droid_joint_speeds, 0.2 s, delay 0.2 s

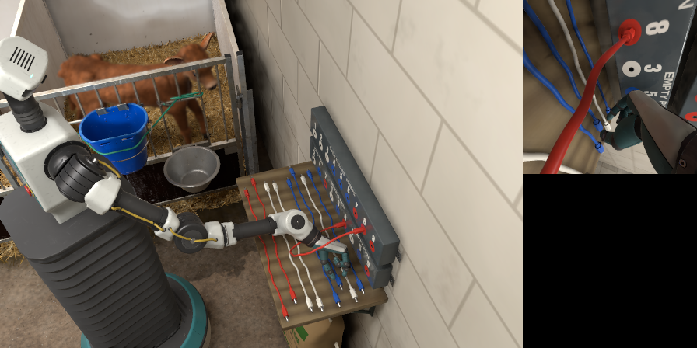R joints 31 29 44 -25 -48 13, 496 -654 34, -28 -61 -74, 91 -41 0, 11, tips 15 28 125, 15 65 125, 6 44 74, -10 40 66, -21 39 60. Torso joints 427. Base. Camera -127 -1137 1350, 40 54 -74, 76 -64 -5

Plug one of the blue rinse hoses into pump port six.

[0.06, -0.03, -0.22, -0.13, 0.14, 0.12, 0.88, 0.000, 0.000, 0.000, 0.000, 0.000, 0.000, 0.000, 0.000, 0.000, 0.000, 0.000, 0.000, 0.000, 0.000, 0.000, 0.000, 0.000, 0.000, 0.00]
